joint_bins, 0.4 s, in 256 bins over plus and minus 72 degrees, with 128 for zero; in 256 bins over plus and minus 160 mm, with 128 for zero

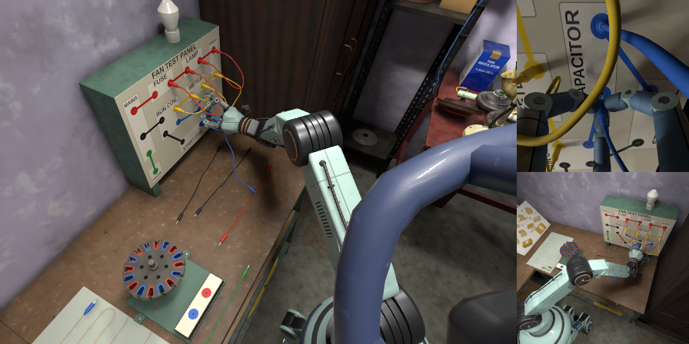R joints 43 50 81 -51 -62 -114, 653 -406 195, 100 1 -4, -4 50 -86, 6, tips 0 -12 131, 11 5 132, -9 3 132. Torso joints 265. Base. Camera 140 236 852, 26 -58 -77, -88 -46 5

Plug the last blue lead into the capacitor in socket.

128 128 128 128 128 128 0 128 128 128 128 128 128 128 128 128 128 128 128 128
